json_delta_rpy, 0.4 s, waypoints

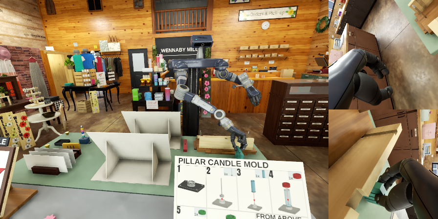R 698 -96 921, 51 -29 -81, 41 91 -7, 10, tips 15 32 125, 24 58 125, 6 56 125, -11 43 56, -22 42 51. L 438 271 1098, 10 32 -94, -95 30 0, 24, tips 15 -27 124, 24 -66 125, 6 -66 125, -10 -40 66, -21 -39 60. Base. Camera 1339 -761 1446, -91 28 -30, 31 95 -3

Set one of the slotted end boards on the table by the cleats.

{"right": {"position": {"x": 0.0, "y": 0.1, "z": 0.0}, "rotation": {"roll": 0.3, "pitch": -0.1, "yaw": 0.0}, "grip": 0.21, "thumb": {"thumb_x": 0.1, "thumb_y": -6.1, "thumb_z": 0.2}, "index": {"index_x": 0.1, "index_y": 6.9, "index_z": 0.2}, "middle": {"middle_x": 0.1, "middle_y": 7.4, "middle_z": 0.4}, "ring": {"ring_x": 0.3, "ring_y": -0.2, "ring_z": 0.1}, "little": {"little_x": 0.6, "little_y": -0.4, "little_z": 0.1}}, "left": {"position": {"x": 0.0, "y": 0.1, "z": -0.1}, "rotation": {"roll": 0.1, "pitch": -0.1, "yaw": 0.5}, "thumb": {"thumb_x": 0.1, "thumb_y": -0.9, "thumb_z": 0.0}, "index": {"index_x": 0.0, "index_y": 0.0, "index_z": -0.2}, "middle": {"middle_x": 0.0, "middle_y": 0.1, "middle_z": 0.0}, "ring": {"ring_x": -0.1, "ring_y": 0.0, "ring_z": -1.3}, "little": {"little_x": 0.5, "little_y": -0.1, "little_z": -0.6}}, "base": {"forward": 0.0, "left": 0.1, "turn_left": 0.0}}
